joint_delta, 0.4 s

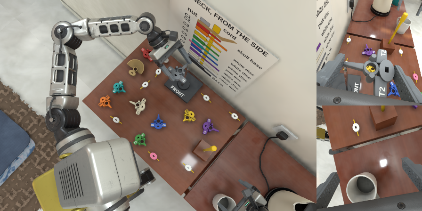R joints 122 64 -123 87 -51 85 -87, 438 -322 183, -10 42 -90, 97 23 0, 110. L joints 109 60 -97 91 141 -60 128, 507 173 300, 22 -80 -56, -97 -26 0, 84. Torso joints 361. Base. Camera 263 -67 1117, 12 19 -97, 86 -52 0

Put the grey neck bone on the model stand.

L493497496488492499496493 B500500500
